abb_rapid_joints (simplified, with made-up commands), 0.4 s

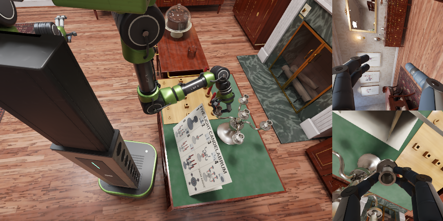R joints 62 -3 108 -36 -85 -118, 207 -597 1016, 0 -2 -100, 60 80 -2, 24, tips 0 -23 145, 12 21 146, -12 15 146. L joints 14 -19 140 0 -81 0, 501 326 1232, 95 24 -18, -17 -4 -98, 80, tips 0 49 146, 12 -48 147, -12 -48 147. Torso joints 824. Base. Camera -347 -345 1817, 53 5 -85, 12 -99 2
T_ROB_R: MoveAbsJ [61.8,-3.2,107.8,-36.4,-85.3,-117.9], v10, fine, tool0;
T_ROB_R: g_MoveTo 24.1;
T_ROB_R: Set_thumb [0.0,-23.2,144.6];
T_ROB_R: Set_index [11.5,20.8,146.5];
T_ROB_R: Set_middle [-11.5,15.4,146.3];
T_ROB_L: MoveAbsJ [14.0,-19.2,140.0,-0.3,-81.0,0.1], v10, fine, tool0;
T_ROB_L: g_MoveTo 79.8;
T_ROB_L: Set_thumb [0.0,49.0,146.0];
T_ROB_L: Set_index [11.5,-47.9,146.9];
T_ROB_L: Set_middle [-11.5,-47.9,146.9];
Set_torso [823.7];
Set_base [0.0,0.0,0.0];

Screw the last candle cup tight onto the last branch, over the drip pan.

T_ROB_R: MoveAbsJ [63.9,-6.7,111.3,-28.0,-72.6,-137.3], v100, fine, tool0;
T_ROB_R: g_MoveTo 5.0;
T_ROB_R: Set_thumb [0.0,-7.7,138.9];
T_ROB_R: Set_index [11.5,7.8,141.5];
T_ROB_R: Set_middle [-11.5,2.4,141.3];
T_ROB_L: g_MoveTo 79.9;
T_ROB_L: Set_thumb [0.0,49.2,146.0];
T_ROB_L: Set_index [11.5,-47.9,146.5];
T_ROB_L: Set_middle [-11.5,-47.9,146.5];
Set_base [-0.2,0.0,0.0];
